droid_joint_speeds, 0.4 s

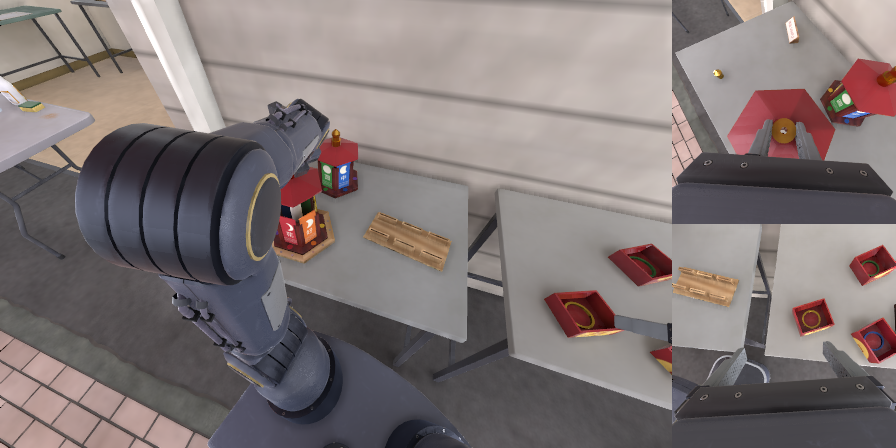R joints 15 -9 -2 106 2 56 -46, 408 -328 279, 46 21 -86, 41 -91 0, 110. L joints -82 24 -107 109 -26 47 57, 394 426 266, 23 53 -82, 91 -41 -1, 32. Torso joints 427. Camera 35 41 675, 53 34 -78, 55 -84 0

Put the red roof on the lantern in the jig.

[0.00, 0.00, 0.00, 0.00, 0.00, 0.00, 0.00, 0.00, 0.04, 0.01, 0.03, 0.06, 0.00, -0.08, 0.04, 0.86, 0.000]
